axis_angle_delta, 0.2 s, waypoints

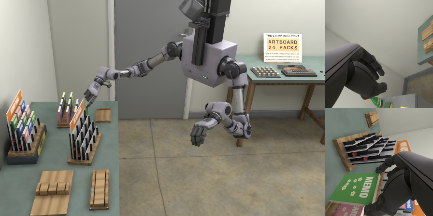R 565 -482 172, 54 -34 -77, 61 78 9, 48, tips 16 3 124, 24 87 125, 5 45 65, -12 43 57, -28 39 52. L 539 355 294, 55 22 -80, -83 24 -50, 14, tips 15 -32 124, 22 -62 125, 5 -61 125, -12 -62 122, -31 -63 110. Base. Camera 1600 1038 1189, -66 -57 -50, -68 73 6

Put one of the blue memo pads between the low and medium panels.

right position: -0.2 1.4 0.9; rotation: 0.00 0.00 -1.00 0.8; gripper: 3.3; thumb: 0.0 0.8 0.0; index: -0.1 -0.8 0.0; middle: 0.0 0.0 0.0; ring: 0.0 0.0 0.0; little: 0.0 0.0 0.0
left position: 0.0 0.0 0.0; gripper: 1.5; thumb: 0.0 0.0 0.0; index: 0.0 -0.1 0.0; middle: 0.0 0.0 0.0; ring: 0.0 0.0 0.0; little: 0.0 0.0 0.0
base: 0.0 0.0 0.0
